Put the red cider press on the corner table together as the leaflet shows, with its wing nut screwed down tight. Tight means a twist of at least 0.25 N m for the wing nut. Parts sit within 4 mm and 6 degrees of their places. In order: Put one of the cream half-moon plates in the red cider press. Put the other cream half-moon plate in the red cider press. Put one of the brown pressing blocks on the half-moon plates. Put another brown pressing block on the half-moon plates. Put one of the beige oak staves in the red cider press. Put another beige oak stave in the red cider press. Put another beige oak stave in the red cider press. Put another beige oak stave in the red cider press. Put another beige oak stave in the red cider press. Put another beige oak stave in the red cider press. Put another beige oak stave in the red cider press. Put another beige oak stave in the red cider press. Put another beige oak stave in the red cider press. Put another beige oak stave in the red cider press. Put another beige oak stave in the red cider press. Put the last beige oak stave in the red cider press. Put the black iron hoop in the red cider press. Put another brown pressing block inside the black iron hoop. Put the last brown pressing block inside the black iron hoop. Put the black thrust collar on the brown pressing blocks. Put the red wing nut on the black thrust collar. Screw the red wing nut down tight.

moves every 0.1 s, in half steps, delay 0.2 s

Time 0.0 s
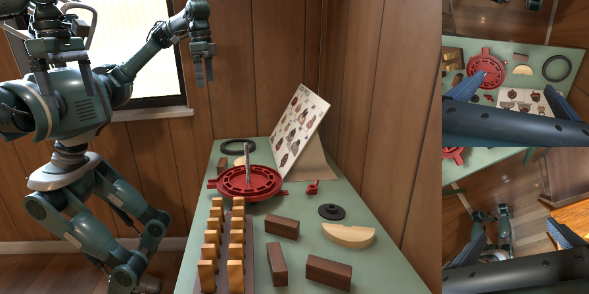C522 R414522391500600501479501402110e348482359 L484529470500600501521499598110e443486531

hold
B503499500
B510495499
B519489498
B529484498
B538479498
B544476497
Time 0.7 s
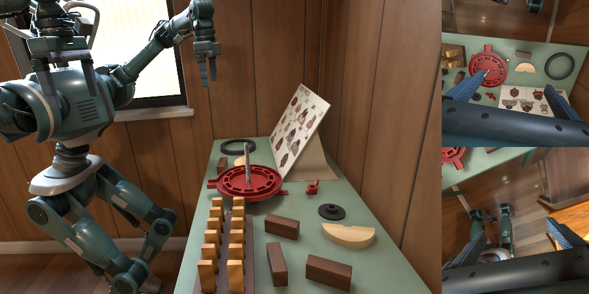C522 R419522387500600501478501402110e352482356 L489529466500600501521499598110e447486528

B550473496
B554471496
B556469496
B557469496
B555470496
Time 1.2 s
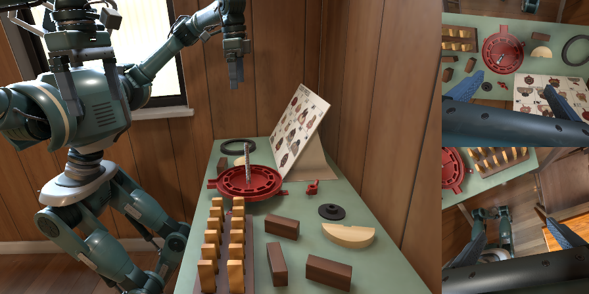C522 R441522366500600501477501403110e372482337 L512529444500600501522499597110e470486508

B553471496
B549473496
B543476497
B536480498
B528485498
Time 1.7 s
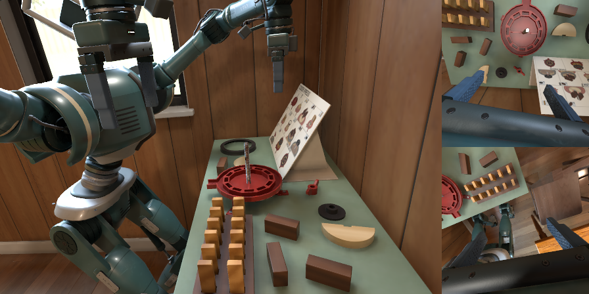C522 R465522342500600501476501403110e396482314 L537529419500600501524499597110e496486483

B518490498
B509495499
hold
hold
hold
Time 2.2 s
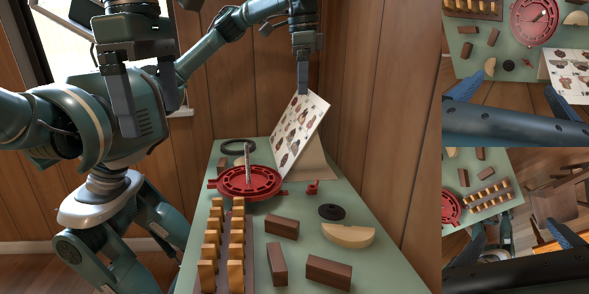C522 R474522333500600501475501403110e407482303 L546529410500600501524499597110e508486472

hold
hold
hold
R500500497501504498500
R499498494502510497500
R498498489502516497500
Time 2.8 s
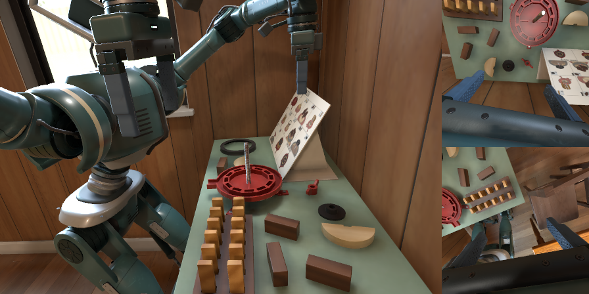C522 R474522334500600501475501403110e407482303 L546529410500600501524499597110e508486472

R496496485505522496500
R497496480507528493500
R496496478509534491500
R494496477511538491500
R496498475513544492500
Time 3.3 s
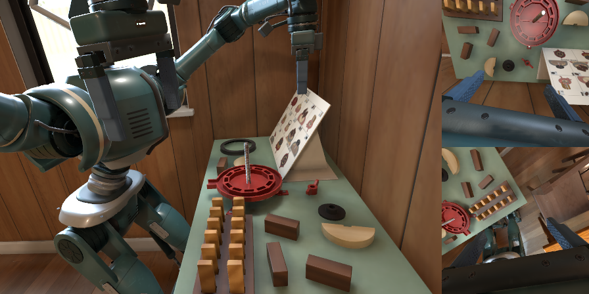C522 R473521330506600505455507411110e403485301 L546529410500600501524499597110e508486472

R496500470517548493500e472532488
R496500470520550492500
R498502472522554493500
R500506473525556496500
R503508475530558496500
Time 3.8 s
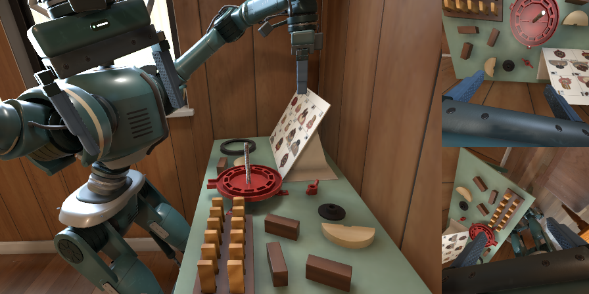C522 R472521322518597516422524442110e396495297 L546529410500600501524499597110e508486472

R506510477533558499500
R511512481535558503500
R516512487537556504500
R522512493540554506500
R527512500541552512500e522558483
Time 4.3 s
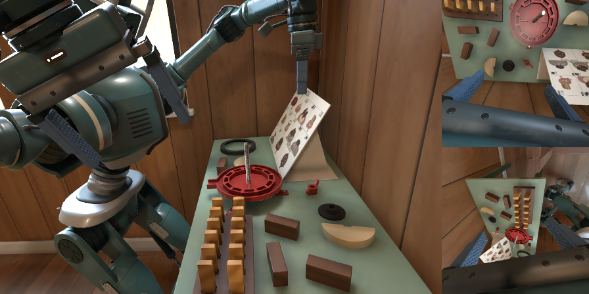C522 R474523316531590531406533500110e393511292 L546529410500600501524499597110e508486472

R533512509541550514500e535556481
R539510518542548517500e545554485
R544504524539544520500e554548486
R546500532539540525500e561536489 Le500494500
R550496540536538525500e565526492
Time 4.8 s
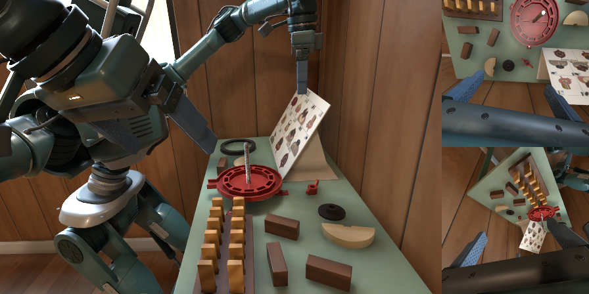C522 R482526318539580546414514550110e401527287 L546529410500600501524499597110e508487472

R551494548531536529500e571518496 Le497504500
R551496556529534532500e576506500
R552498561522532535500e578496504
R551506563514530539500e582486509 Le498498499
R548516563507528542500e580478512
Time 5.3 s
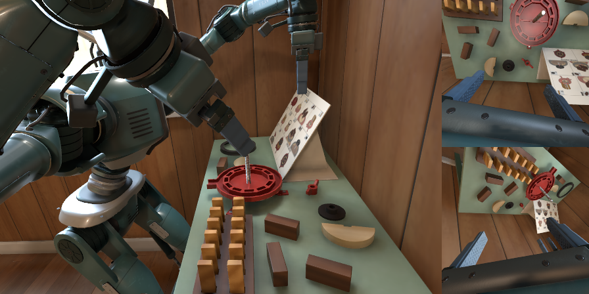C522 R497525332536574557442469576110e420534286 L546529410500600501524499597110e508486472

R542528559500524539500e570474515 Le502504501
R535534551492522536500e562468519
R530538541486522534500e558470521
R526540533482522529500e547464521
R522540528479522527500e541462522
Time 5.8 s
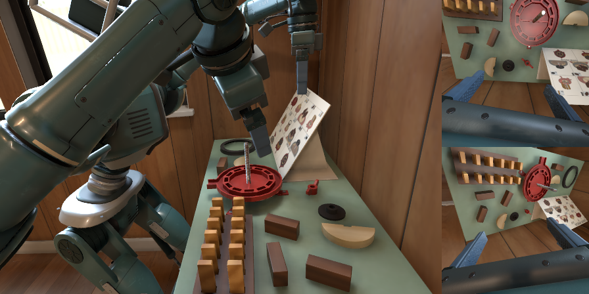C522 R508531347521583551474455585110e441527290 L546529410500600501524499597110e508486472

R518536520478522524500e540466523
R517534514476520520500e535470523
R514530508477520516500e528466522
R512524504479520512500e524468522
R510520500479518509500e519468521
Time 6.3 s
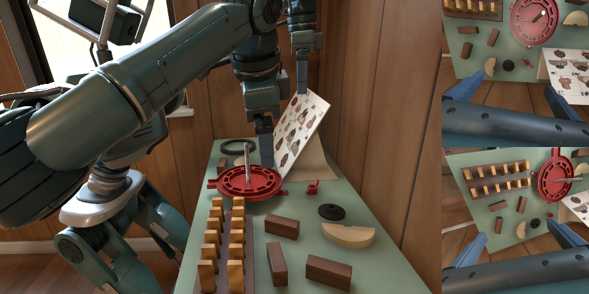C522 R514542355506596527505473596110e454518296 L546529410500600501524499597110e508486472

R508518499480518508500e518470520
R508514496481516506500e515476518
R505510493485512504500e511480515
R503508495488510504500e509486511
R503506495489508502500e506486509
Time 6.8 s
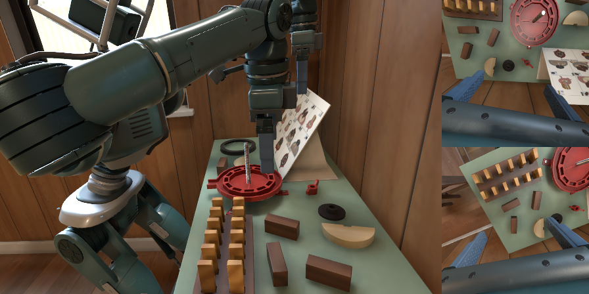C522 R517547354502600508522491597110e459509302 L546529410500600501524499597110e508486472

R502504497492506501500
R501502498
hold
hold
R517520507501500498460 L497508522500490500500
R536542515500500497460 L493516551500478500500
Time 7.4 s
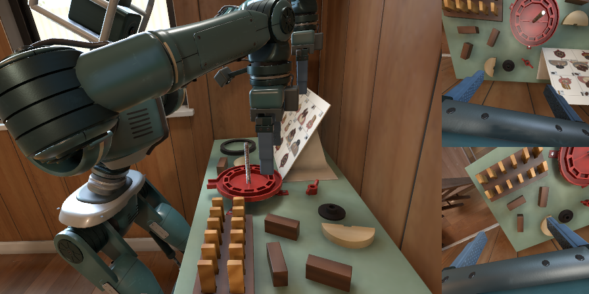C522 R517549353500600500529500596110e461507304 L546529410500600501524499597110e508486472

R554566524497500493465 L491526579500466500500
R568582528497500490500 L487532598500458500500
R574590530497502493500 L486534607500454500500e477504606
R576594531499502492500 L486536610499454502500e469508603
R577596530497500490500 L485538612499452502500
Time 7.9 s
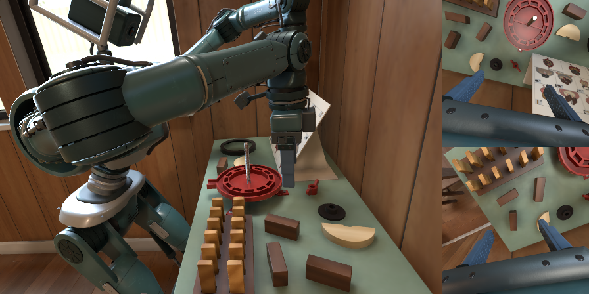C522 R528562358504600499528500596077e468512309 L544535426500600501500499600110e506487490

R577594530497500490500 L485536612502452501500
R577592532497500490500 L485536612502452501500
R574592530497500490500 L485536612500452500500
R566582527499500492500 L483536611500454500500
R555568522500500493500 L483536611502454501500
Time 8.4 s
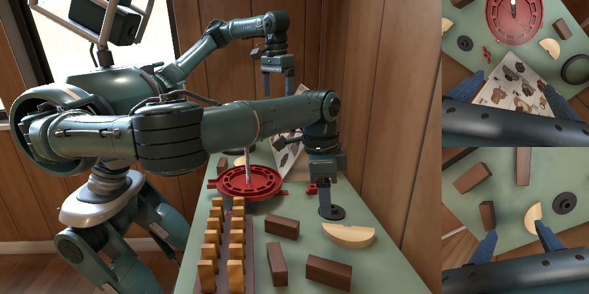C522 R549588366511599496529500596069e483524324 L539545457500600500455500590110e496493518

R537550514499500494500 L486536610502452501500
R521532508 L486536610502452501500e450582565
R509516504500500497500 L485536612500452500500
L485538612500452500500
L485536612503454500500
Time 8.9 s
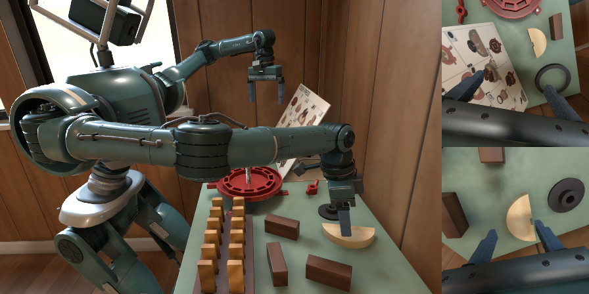C522 R562605372516599495529500596069e489535337 L535555488500600500420500560110e482511539

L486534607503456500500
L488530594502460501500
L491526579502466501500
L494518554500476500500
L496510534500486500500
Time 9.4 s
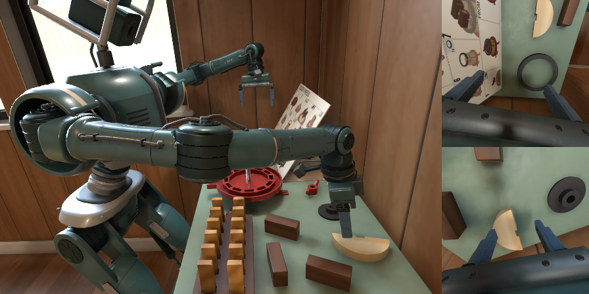C522 R562606372517598495529500596069e489535337 L531565514500600500403500524110e466531549

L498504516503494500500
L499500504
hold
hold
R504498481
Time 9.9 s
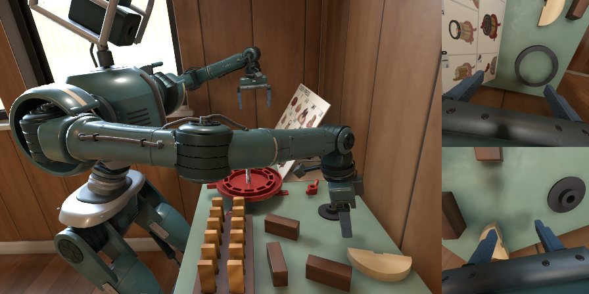C522 R562606372517598495529500596069e489535337 L529568525500600500400500508110e462536550

R510498458500502500500
R516498435500504500500
R519496425500504500500
R516496428
R514500439500504500500
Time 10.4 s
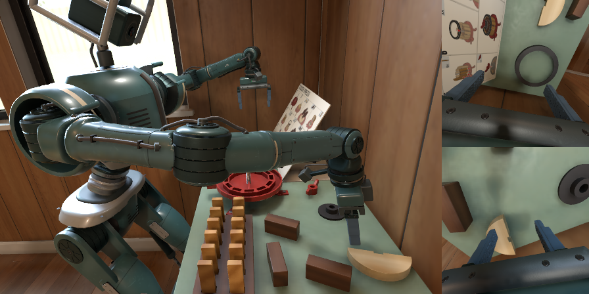C522 R564605364517598495530500595069e488535335 L529568525500600500400500508110e462536550

R510504458
R506506477
R502506490
R501502498
hold
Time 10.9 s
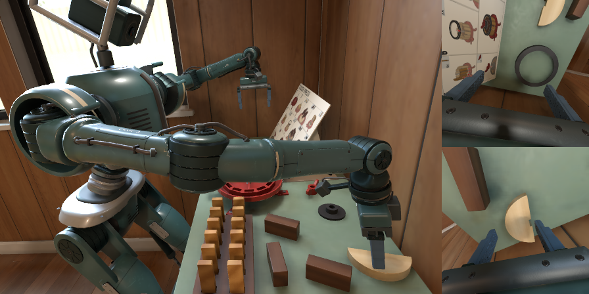C522 R568605349516599495533500595069e487537333 L529568525500600500400500508110e462536550

hold
hold
R496518509500498500500
R493536517
R495540514500498500500
R498530506
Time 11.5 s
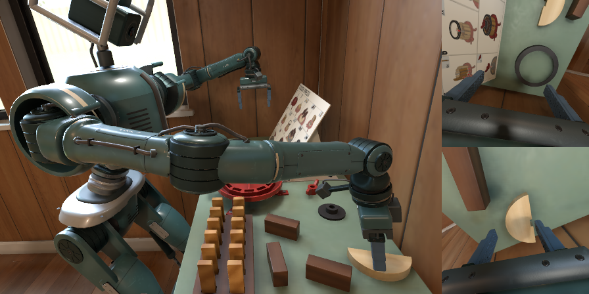C522 R568607350517598495532500595069e487538333 L529568525500600500400500508110e462535550

R499516502
hold
hold
R500500497500500500471
hold
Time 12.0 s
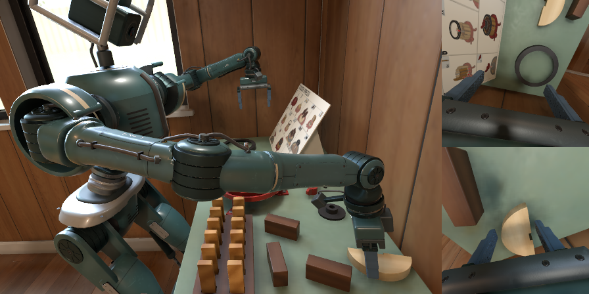C522 R567614352517598495531500595069e487541334 L529568525500600500400500508110e462535550

R500500500
hold
hold
hold
hold
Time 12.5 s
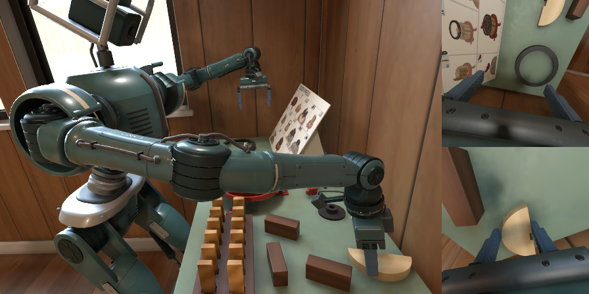C522 R567614352517598495531500595055e487541334 L529568525500600500400500508110e462536550

hold
R500480500
R498460503500498500500
R489456522500484500500 L500500500
R477466547500466500500
R461472576500446500500e488474475
R447472600500428500500e492472480 Le501502498
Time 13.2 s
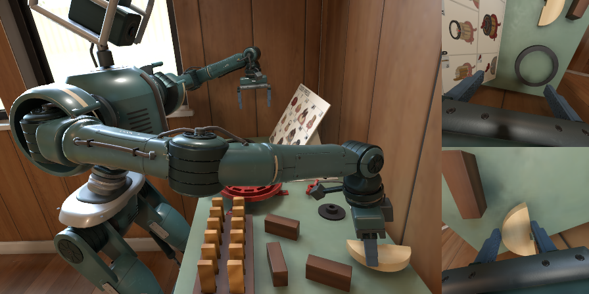C522 R566607354517598496526500597055e487537332 L529568525500600500400500508110e462535550

R439474611500420500500
R438472616500418500500
R437478614500418500500
R437476614502418501500
R435474613502418501500
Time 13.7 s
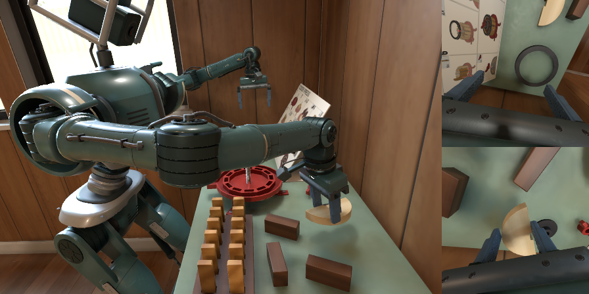C522 R551600380516598507461500592055e485531328 L529568525500600500400500508110e462536550

R436474612500418500500
R438476608500420500500
R440480599500426500500
R448494574500446500500
R459510547502466501500
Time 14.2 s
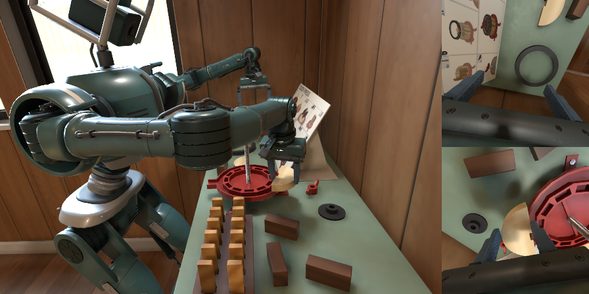C522 R533593411507598516407500537055e490529338 L529568525500600500400500508110e462536550

R472522522502484501500
R485526507
R492518501
R497506500500500500500
hold
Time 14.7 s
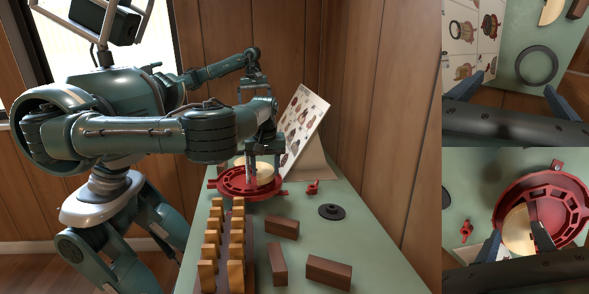C522 R523596423501598518400500508055e491531344 L529568525500600500400500508110e462536550

hold
hold
R497500500
R492500504
R489500505
R489500505
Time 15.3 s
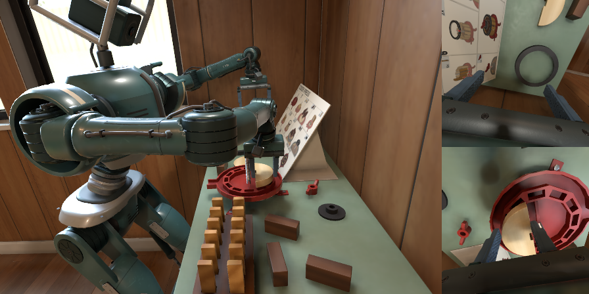C522 R522596423501598518400500508055e491532344 L529568525500600500400500508110e462536550

R490502503
R489502505
R489502505
R491500506
R493504503
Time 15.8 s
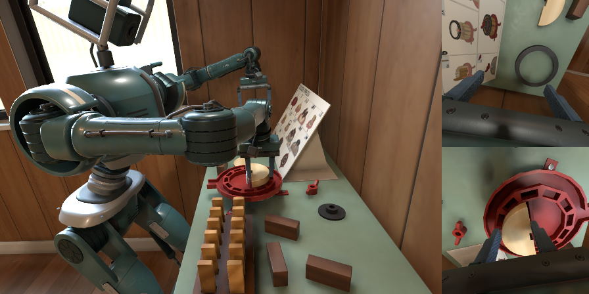C522 R519597424501598518400500508055e491532344 L529568525500600500400500508110e462536550

R497508500
R500510500
R503510500
R503510500
R502510501
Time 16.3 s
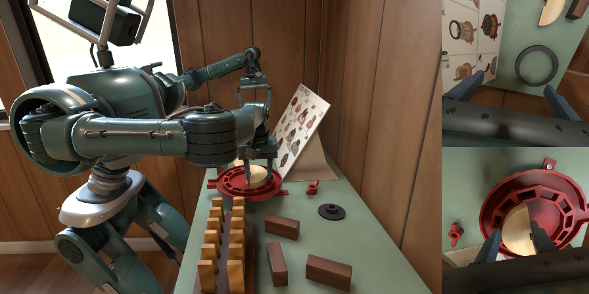C522 R518599425501598518400500508055e491533345 L529568525500600500400500508110e462536550

R500510500
R500510500
hold
hold
hold
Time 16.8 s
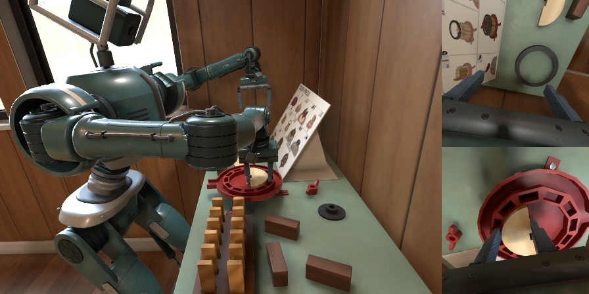C522 R518601425501598518400500508055e492534345 L529568525500600500400500508110e462536550

R500500500500502500510
R500500500500502500507
hold
hold
hold
hold
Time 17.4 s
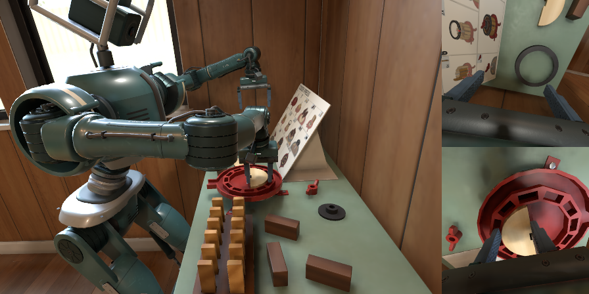C522 R518602425501598518400500509055e492534345 L529568525500600500400500508110e462536550

R500490493 L496508492497500500460
R499472480e497476483 L489522478496500499460e488502504
R500462458497502500500 L477540459494500501461
R505466430494508501500 L467558440492500501500
R510472406494514501500 L461570426490500500500
